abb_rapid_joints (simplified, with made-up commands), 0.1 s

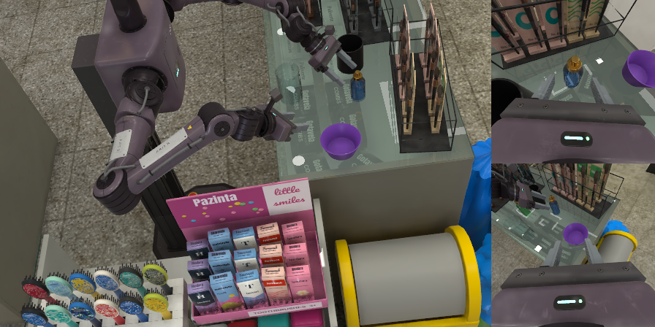R joints 60 99 -41 126 -51 18 -86, 483 -281 1284, 59 49 -64, 63 -77 0, 44. L joints 56 34 -57 95 -48 -35 -96, 641 29 1117, 64 -40 -65, -52 -85 1, 71. Torso joints 868. Camera 547 -1291 2503, -13 58 -80, 99 -1 -17
T_ROB_R: MoveAbsJ [59.5,98.7,-40.8,126.0,-50.8,18.3,-86.1], v10, fine, tool0;
T_ROB_R: g_MoveTo 44.5;
T_ROB_L: MoveAbsJ [55.8,34.0,-56.7,95.5,-47.7,-35.2,-96.2], v10, fine, tool0;
T_ROB_L: g_MoveTo 71.0;
Set_torso [868.0];

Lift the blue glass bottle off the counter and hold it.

T_ROB_R: MoveAbsJ [59.5,98.8,-40.9,126.1,-50.7,18.4,-86.1], v10, fine, tool0;
T_ROB_L: MoveAbsJ [55.4,30.6,-59.6,88.7,-41.1,-33.9,-101.8], v300, fine, tool0;
